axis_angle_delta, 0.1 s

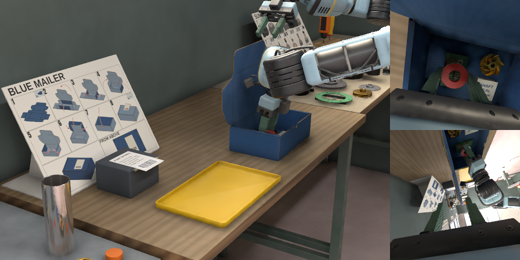R 605 -73 1083, -2 83 -56, -100 0 3, 44. L 513 98 830, 21 -1 -98, 1 -100 1, 53. Base. Camera -187 1602 1436, 50 -79 -34, -85 -53 0

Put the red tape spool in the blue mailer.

right position: 0.0 0.0 0.0
left position: 0.1 0.1 -1.9; gripper: 6.7
base: 0.0 0.0 0.0
